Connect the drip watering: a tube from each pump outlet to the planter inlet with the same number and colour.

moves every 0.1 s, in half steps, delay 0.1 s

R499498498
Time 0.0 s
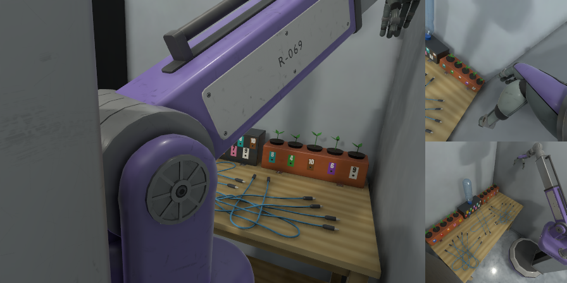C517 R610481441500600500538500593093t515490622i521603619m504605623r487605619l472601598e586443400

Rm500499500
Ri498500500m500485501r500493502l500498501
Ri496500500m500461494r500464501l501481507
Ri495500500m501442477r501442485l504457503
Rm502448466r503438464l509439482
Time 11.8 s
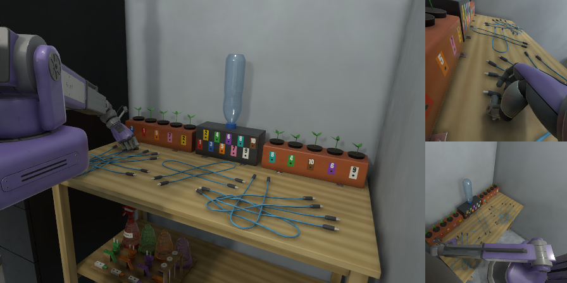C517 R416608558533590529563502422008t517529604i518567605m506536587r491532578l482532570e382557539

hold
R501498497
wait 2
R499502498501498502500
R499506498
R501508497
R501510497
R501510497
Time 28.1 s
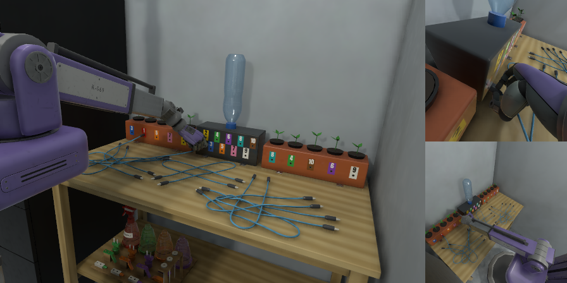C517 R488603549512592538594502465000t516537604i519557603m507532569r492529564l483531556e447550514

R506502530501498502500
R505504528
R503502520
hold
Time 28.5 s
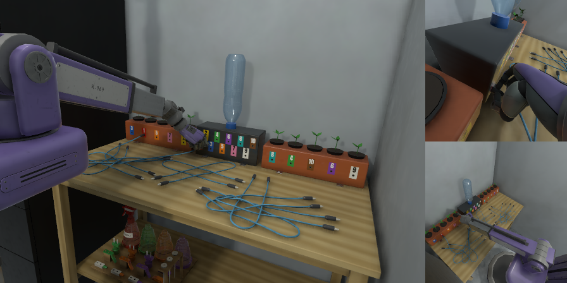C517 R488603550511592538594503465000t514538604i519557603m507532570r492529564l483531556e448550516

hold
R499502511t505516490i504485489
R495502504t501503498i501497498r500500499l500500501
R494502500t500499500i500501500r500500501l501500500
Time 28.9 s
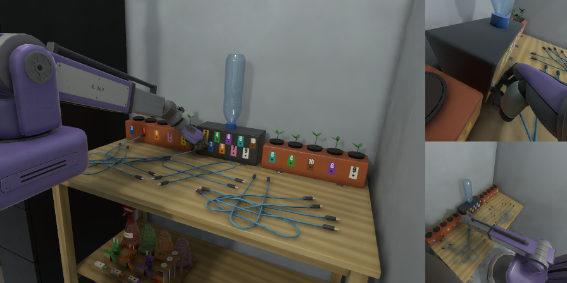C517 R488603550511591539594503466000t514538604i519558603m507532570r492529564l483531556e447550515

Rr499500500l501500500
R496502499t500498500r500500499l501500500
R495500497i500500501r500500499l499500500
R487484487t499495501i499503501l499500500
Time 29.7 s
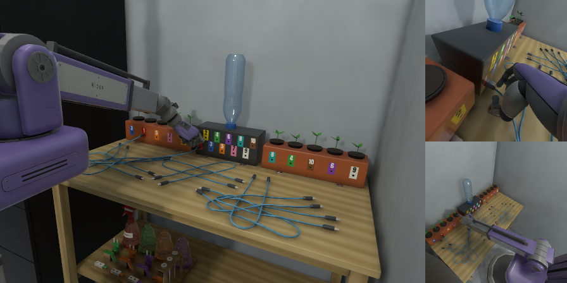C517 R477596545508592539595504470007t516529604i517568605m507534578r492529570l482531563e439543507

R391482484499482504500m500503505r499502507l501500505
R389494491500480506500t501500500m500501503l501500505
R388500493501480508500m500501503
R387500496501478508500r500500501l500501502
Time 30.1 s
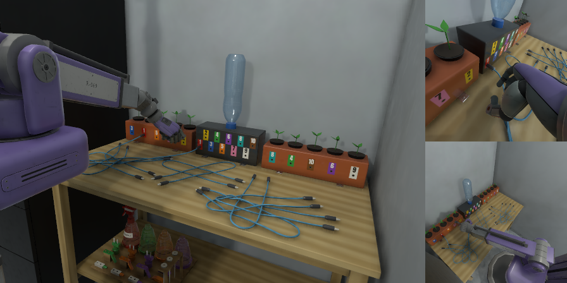C517 R455594543500592540598507483008t517528604i518567605m506536584r491531577l483531569e423540500

R385500497500478506500l500501501
R389500497500478506500m500500502l500501501
R387500496498480507500l500501502
R387502496499480509500
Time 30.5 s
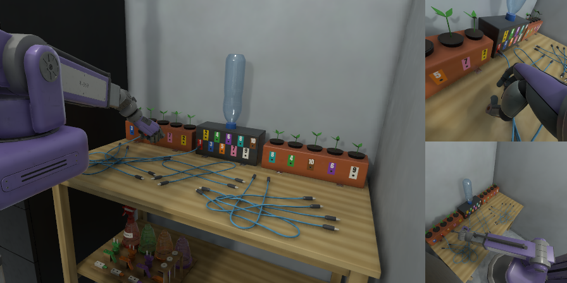C517 R432594542491592539599511497009t517528604i518567605m506536586r491531578l482532569e407539496

R387504498498480507500
R391512501498478507500
R398520505498480507500
R427528510500486506500
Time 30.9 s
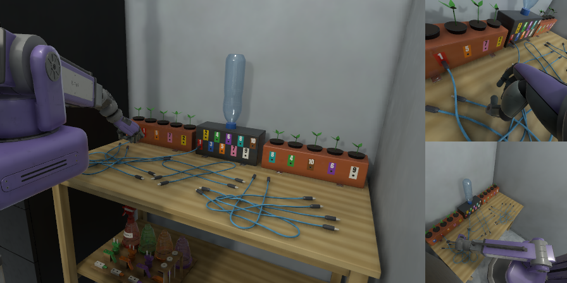C517 R410596542483592536598515510008t517528604i518567605m506536587r491531578l482532570e393540494

R460530512499492504500
R485520507
hold
hold
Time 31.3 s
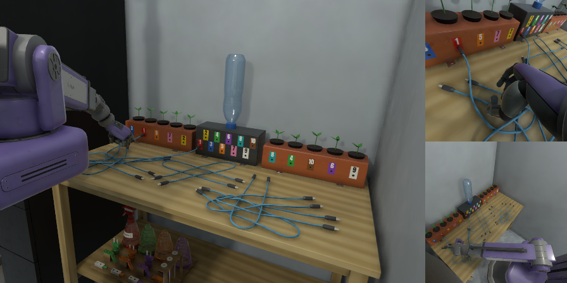C517 R404601544480592535598516514008t517528604i518567605m506536587r491531578l482532570e390544495

hold
R499506511502496499500
R497518522502494499500
R496534531500492500500
R498544530500490500500
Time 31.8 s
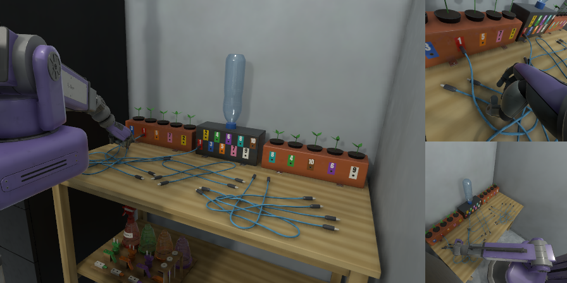C517 R403603547479591535597516517008t517528604i518567605m506536587r491531578l482532570e390547499

R498542520
R500530506
R506514494
R512504485
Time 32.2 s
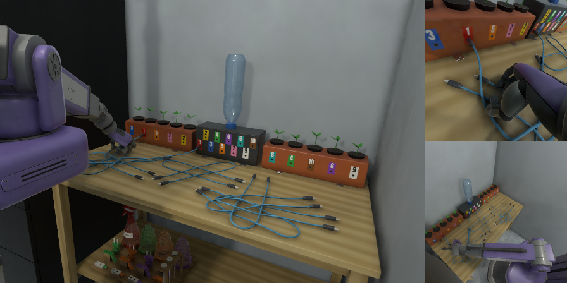C517 R403610551478591534597516520008t517528604i518567604m506536587r491531578l482532570e390553501

R519502475500500500500
R523500467i499502502
R523500469i499503503
R517498475
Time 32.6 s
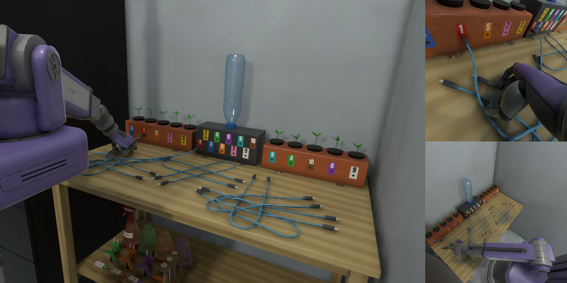C517 R406611546478591534597515521007t517529604i518565604m506536587r491531578l482532570e394552496

R512488485i498504503
R506474494
R506462498502500499500i499504502
R506458500503500497500i500500499
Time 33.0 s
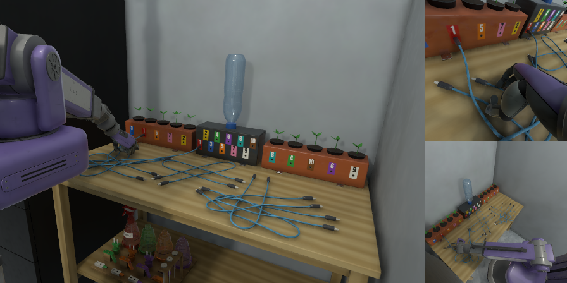C517 R408607544478591534597516521009t517529604i517568607m506536587r491531578l482532570e395549494

R512462504509502489500
R520472508514504485500i501498498
R520484508514504485500i500499499
R515494506509502489500
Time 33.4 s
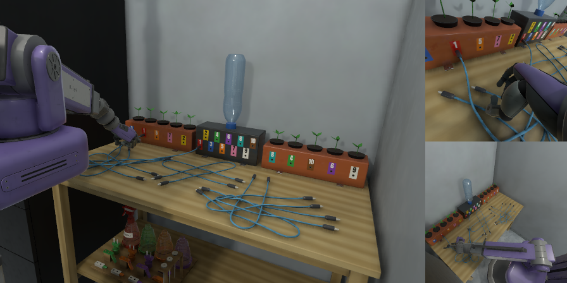C517 R411601545485590540598507520009t518528604i518568605m506536587r491531578l482532570e394547493

hold
hold
R501500497502500499500
hold
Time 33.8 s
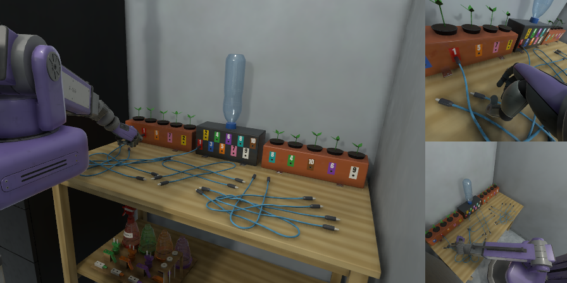C517 R412601546489590542598503520008t518528604i518567605m506536587r491531578l482532570e393548492

hold
hold
R499502511498496507500t500503500i501497500
R495510523497492516500t500505500i501495500
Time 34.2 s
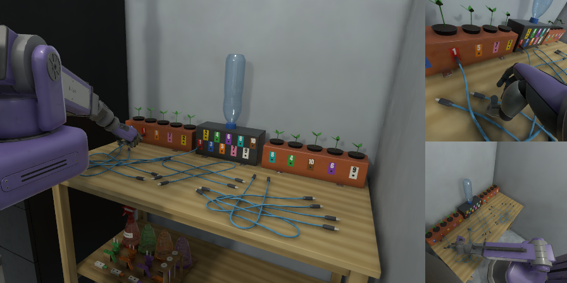C517 R412601546489590543598503520008t518528604i518567605m506536587r491531578l482532570e394548493

R493522536495488523500i501495499
R490532539494486525500i500495499
R493536530494488519500i500497499
R497532516497494509500t500501500
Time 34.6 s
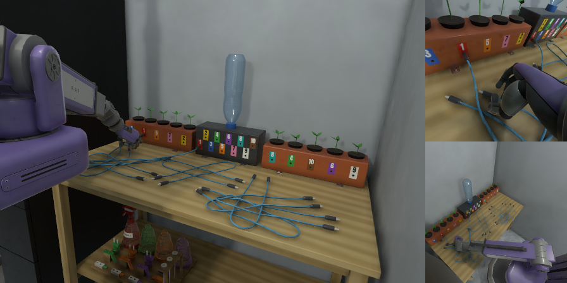C517 R410606553473588538595518527000t518533604i518561604m506536587r491531578l482532570e399551500

R504520505500500500500t500499500
R509508501502504493500t500502498i501496498m500500498r500500498l500500499
R517502501504508486500t500501499i500499500m500501500r500500499l500500501
R522502503506512479500t500502499i500498499m499500500l500500501
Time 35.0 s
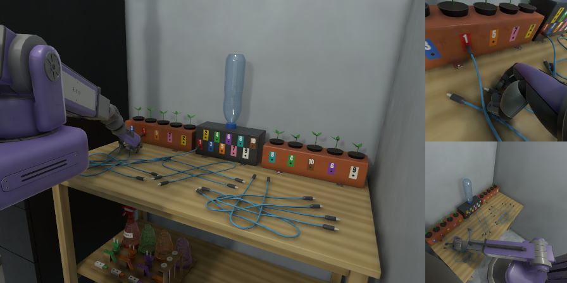C517 R411610555473589538595517527000t518534604i519559603m506536586r491531578l482532570e399554502

R522502503506512479500t500500501i500502501m500500501
R518504502505510484500t500500501i500502501
R513508500503506491500
R506510500
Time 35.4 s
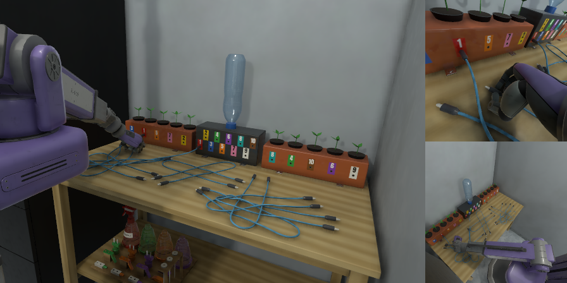C517 R415611556487590542598504520000t518535604i519560604m506536587r491531578l482532570e396557502

R502506499
hold
Rt499501500
R500504500500500500500
Ri499500501
hold
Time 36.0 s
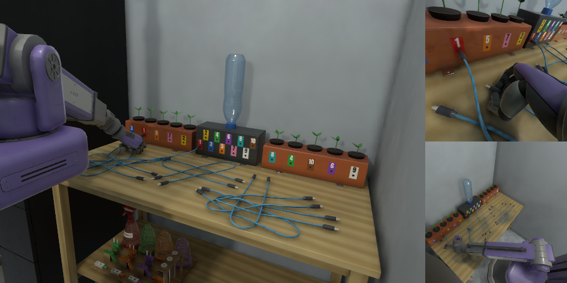C517 R415612556489590542598503520000t518535604i519560604m506536587r491531578l482532570e396558503

Rt500510495i501491495m500499498r500499498l501500499
Rt502519488i504483488m500498496r500499496l502500497
Rt504526481i506477481m500498496l502499496
Rt503525483i505479483m500498496r500499496l502499496
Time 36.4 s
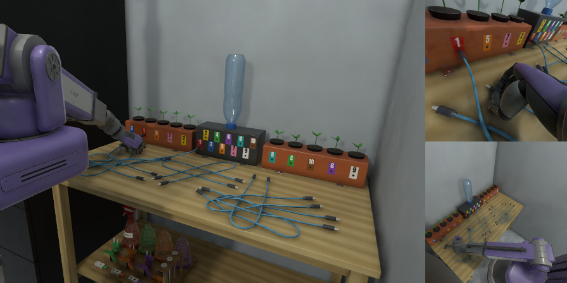C517 R415612556489590542598503520000t518537603i519558602m507535583r491531575l482531567e396558503

R506488498t504526482m500498496r500499496l502499496
R509466497501502502500i505480485m500498496r500499496l501499496
R526444489499506504500t504524481i504481486m500499496r500499496l501499496
R551432476498512507500t503520485i503485490m500499496r500499496l501500496
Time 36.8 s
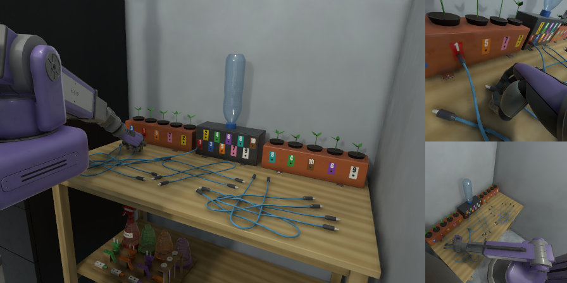C517 R417606555488590542598504518000t517538604i519557602m507532579r492530572l483530562e397553502

R576436468497516509500t503516489i503488493m500499496r500499496l501500496
R591448463497520509500t502512491i501491495m500499496r500499496
R597462463499520509500m500499496r500499496l500500498
R601470462499522511500m500500496r500500496l500501499
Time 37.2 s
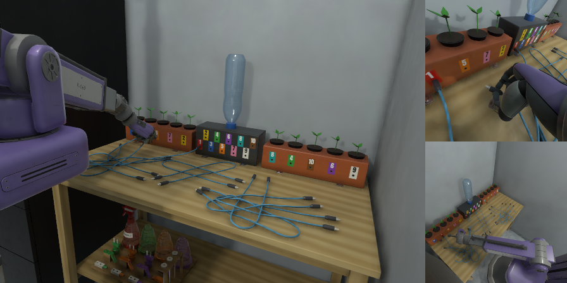C517 R434596549488590542599511506000t517537604i519558603m507531574r492528568l484530558e410542498

R603476461499522511500r500500496
R601480462499520511500m500501498l500501499
R603482461499520511500m500501498r500500497
R603484461499520511500t502512492
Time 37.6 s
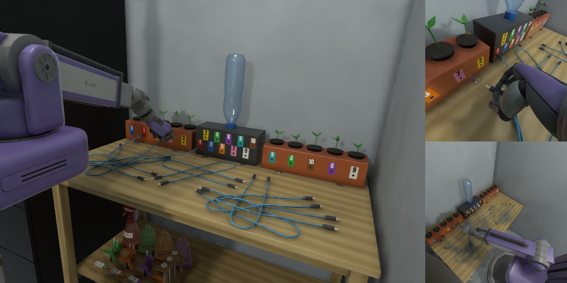C517 R454592541486589544598519492000t518537604i519558603m507532571r492528565l483531556e427537494

R604492458499522511500
R602498459501522510500
R602510459501524510500t501514491i502489493l501500501
R600520460502526512500t501512492i502490494
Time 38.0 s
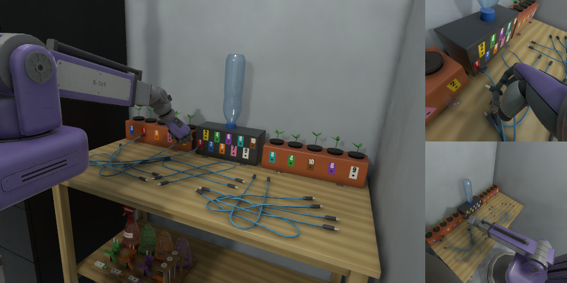C517 R474592533486587547594527477000t518537604i519558603m507532570r492528564l483531556e445536491

R595536470503528514500
R591548488502526512500
R572550507501520510500t502514491i502489493
R546538518t502516489i503486491
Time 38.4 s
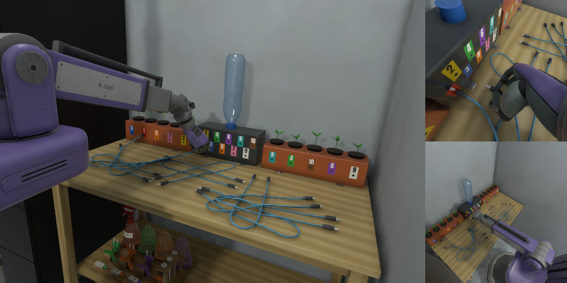C517 R492600531486585550585536462000t518537603i519558603m507532570r492528564l483531556e461542492

R521520518t503519487i504484489
R508506510i502484489
Rt502514491i502489493m500500499r500500498l500501500
Rt502512492i502490494
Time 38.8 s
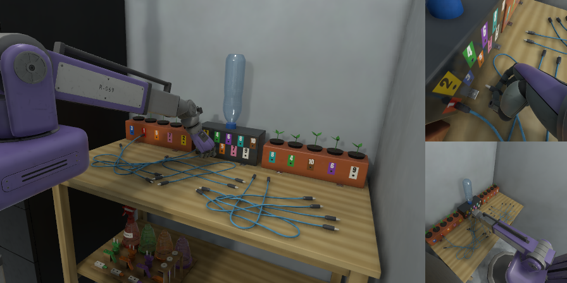C517 R495603533487585550585536461000t518537604i519558603m507532570r492528564l483531556e464545495

Rl500500501
hold
hold
hold
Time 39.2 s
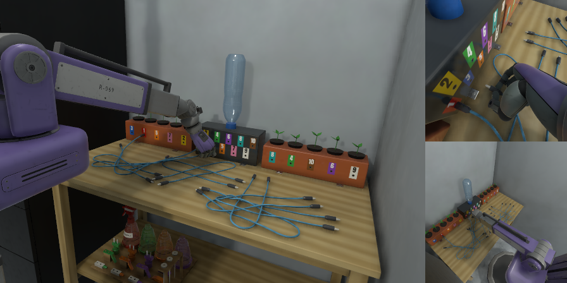C517 R495603533487585550585536461000t518537604i519558603m507532569r492528563l483531556e464545495

hold
R510498516500488500500
R515496533500478500500
R518496536502482499500
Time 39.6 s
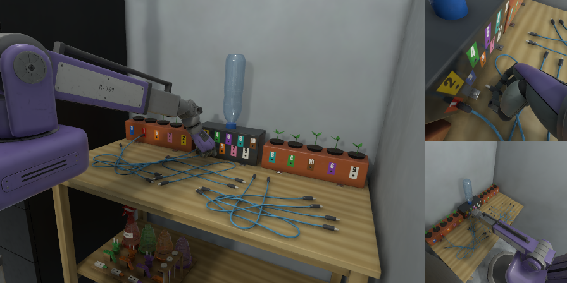C517 R496603536483585549587536467000t518537604i519558603m507532569r492528563l483531556e466545497

R514496529
R511498520
R506498513
R506498511
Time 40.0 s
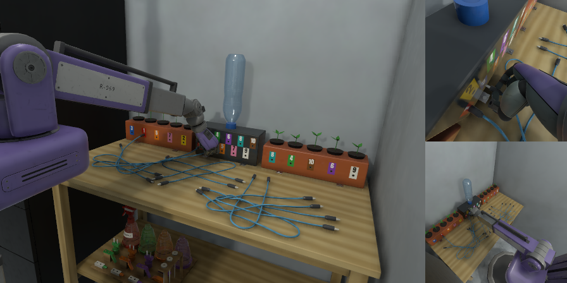C517 R498603541482585549589536470000t518537604i519558603m507532569r492528563l483531556e469545501

R505498509
R504498505
Rt502515490i503488492m500500501
Rt502518488i503485490
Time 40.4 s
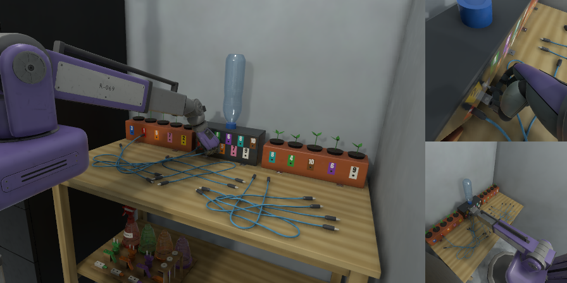C517 R499603542482585549588536470000t518537603i519558603m507532569r492528563l483531556e469545502

Rt503520486i504483488
Rt504522484i505481486
R501500504t504525480i505479483
hold
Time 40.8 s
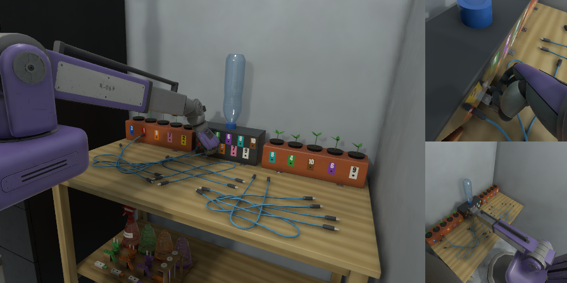C517 R499603542482585549588536470000t517538604i519558603m507532570r492528563l483531556e469545502

R502498506t505526478i506478482
R501498508i505479483
R502498512
R503500516
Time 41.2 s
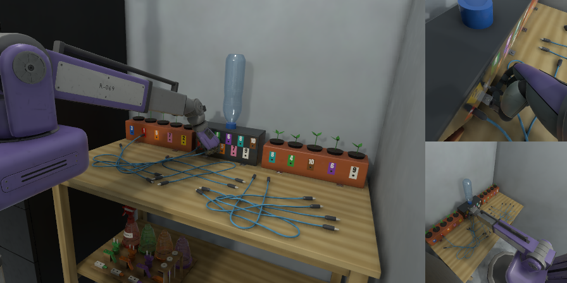C517 R499603543482585549588536470000t517538604i519558603m507532570r492528563l483531556e470545503

R504498518
R506498523
R505500528t505525479i505478481
R505500532
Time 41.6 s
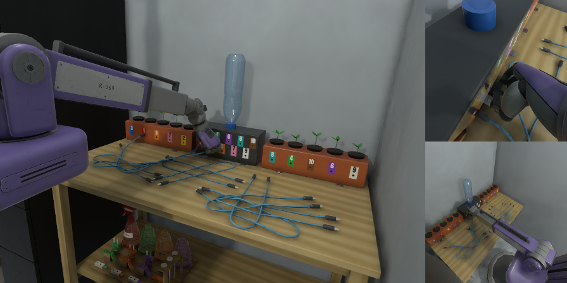C517 R500602544482585549588536470000t514539603i519558603m507532570r492528563l483531556e470545505

R504500530
hold
hold
R498500511t504514492i503487492r500501500
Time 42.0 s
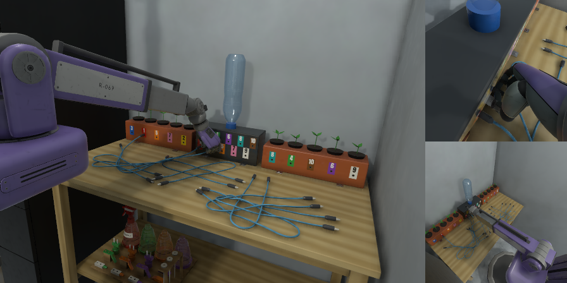C517 R500603546482585550588536469000t513539603i519559603m507532570r492528563l483531556e471545506

R494500502t501500500i500499500r500500499l500500499
R494500500t500499500i500501500r500500499l500500499
R494500500t500499500r500499500l500500501
R494500500498498501500t499499500l500500501
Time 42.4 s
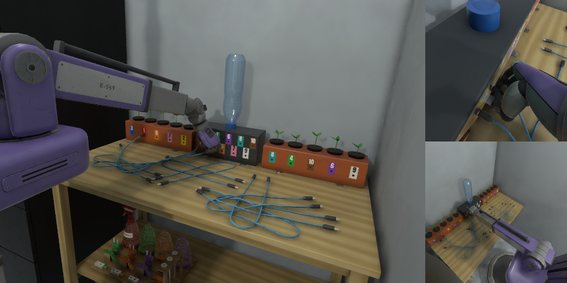C517 R499602546482585550588536470000t514538604i519561603m507532570r492528563l482531555e470545505

R492498496t500498500i500499500
R484484489t500495501i500503501m500500501r500500501l500500501
R468466479499496498500t502492500i499506501m500500503r499501505l500500505
R434454478499488496500t503493500i499506501m500502509r499500506l500500509
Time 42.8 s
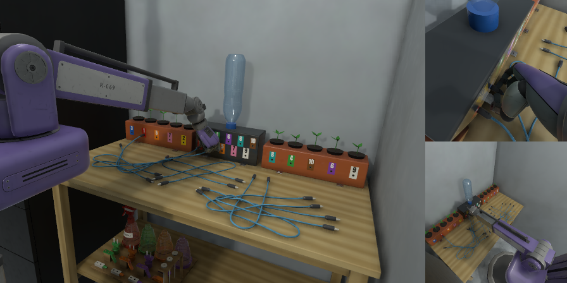C517 R497600544482585549589536471002t514533604i518567605m507532571r492528565l482531557e468542503

R402456485499482492500i499503500m500502509r499502509l500501510
R386470498499478490500t502498500i499500500m500503509l500501504
R381484511498476488500i500498500m499503508l501500505
R380494519498474488500t501500500m499501506r500501503l500500505
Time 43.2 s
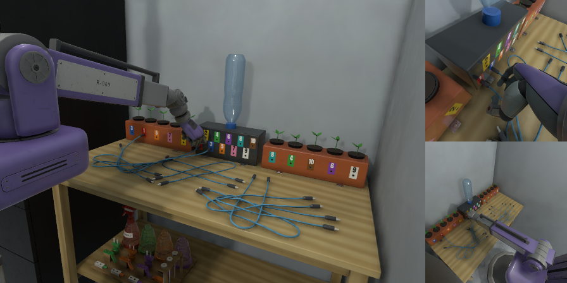C517 R476593543481587545594529483008t517529604i517568605m507535582r491530574l482531565e449537499

R381500523501474489500m499501505r500501503
R381502523501474489500m500501502r500501502
R381500523501474489500m500501501r500501501l500501502
R381500523502474489500
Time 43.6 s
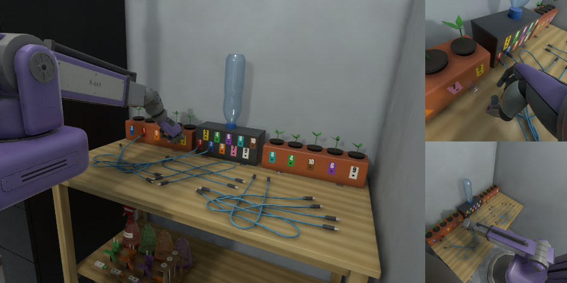C517 R452594548481589542598521500008t517529604i518567605m506536586r491531578l482531570e428539499

R381500523502474489500
R381502523503474491500
R382502525503474491500
R382502525503474491500
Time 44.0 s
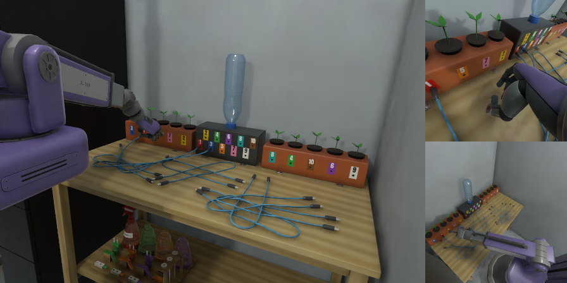C517 R428594553481590540598512518008t517529604i518567605m506536586r491531578l482532570e409541500

R382504525505474490500
R386512526505474490500
R393522528506476492500
R424528524503484495500
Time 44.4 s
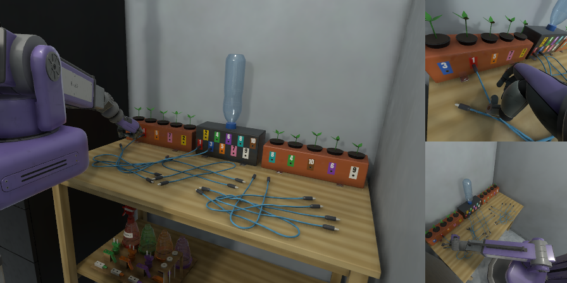C517 R405597558482590539594504535008t517529604i518567605m506536586r491532578l482532570e391545502

R456528519501490497500
R482518510502496499500
hold
hold
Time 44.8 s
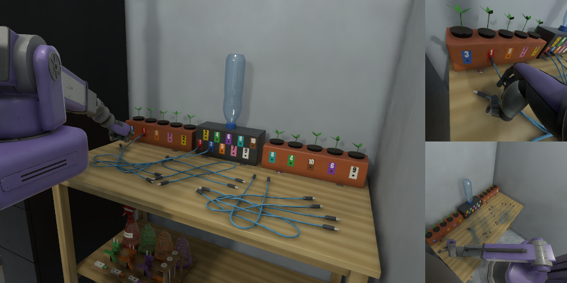C517 R399601561481590539592502539008t517529604i518567605m506536586r491532578l482532570e387549504

hold
hold
R497510509
R492524522501498502500
R489540531
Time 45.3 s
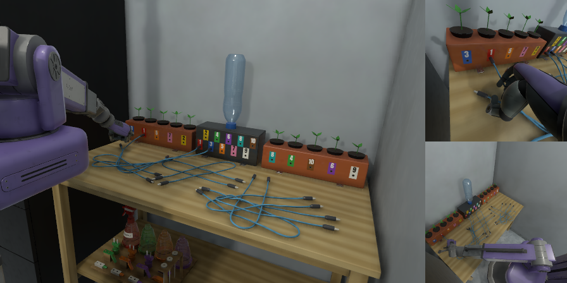C517 R398602562481590539592503539008t517529604i518567605m506536586r491532578l482532570e386551506

R489548529
R491544518
R496530508
R500512500
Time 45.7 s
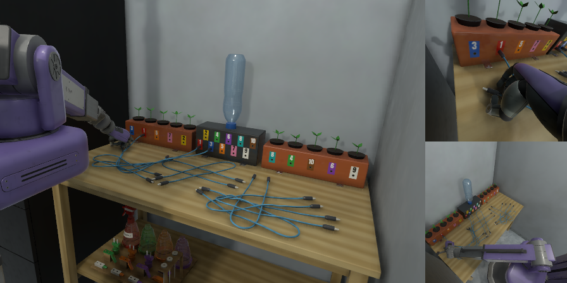C517 R396611567480590539592503539008t517529604i518567605m506536586r491532578l482532570e385558510

hold
R499506498
hold
Ri499501502l501501501
Rt500503500i500498501l501501500
Rt500504500i500497501
Rt500504500i500497501
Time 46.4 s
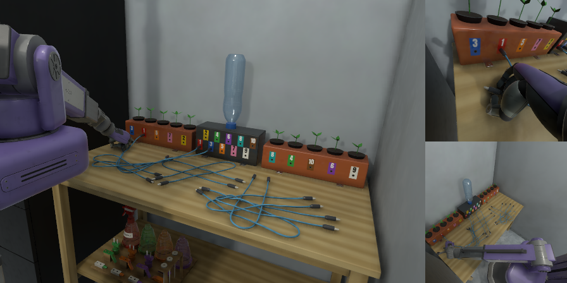C517 R396612567481590539592503539006t517530604i518565604m506536586r491532578l482532570e385558510

Ri500497501
Rt500502501i500497501
Rt500502501i500497501
Rt499503500i500496500
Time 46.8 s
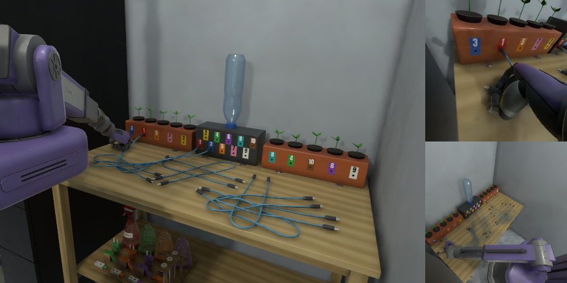C517 R396612567480590539592503539000t518534603i519561603m506536586r491532578l482532570e385558510

Ri500496500
R502504499t500504498i501496498
Rt501515492i503486491m500499497r500499496l501499498
Rt503524484i505479483m500498496l501499496
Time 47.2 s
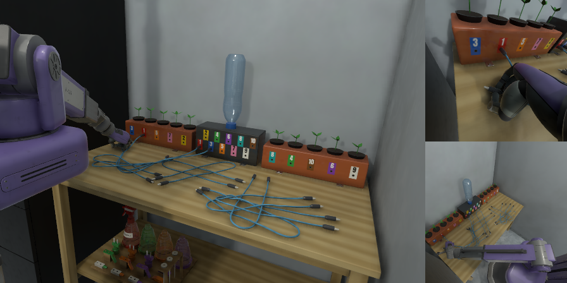C517 R396612567480590539592503539000t518535603i519558603m506536586r491532578l482532570e385559510

Rt503526482i505478481m500498496r500499496
R502486499i505478482m500498496r500499496l502499496
R504460499498504501500t503526481m500498496r500499496l502500496
R503438501497512505500t503525481i504480485m501499496r500499496l501500496
